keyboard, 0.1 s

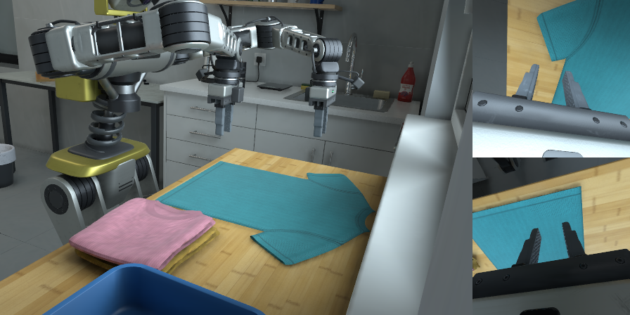R -17 263 1040, 0 100 0, 41 0 91, 36. L 242 256 1054, 4 100 -2, -41 0 -91, 40. Base. Camera 386, 2 31 95, 100 -6 0

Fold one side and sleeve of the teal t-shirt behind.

R> f12 w9 L> d6 f14 s1
